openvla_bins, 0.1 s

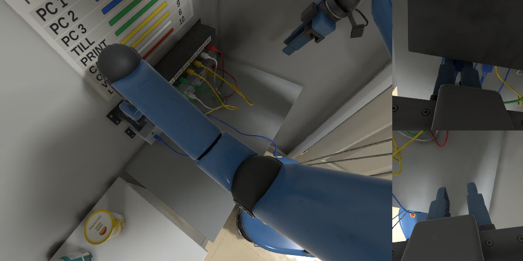R 290 -264 553, -35 26 90, 29 -88 37, 28. L -130 -35 531, 3 36 93, 57 -77 28, 13. Base. Camera 1464, -13 -42 -90

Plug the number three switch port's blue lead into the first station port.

128 128 128 128 128 128 75 127 127 128 125 131 127 0 128 128 128
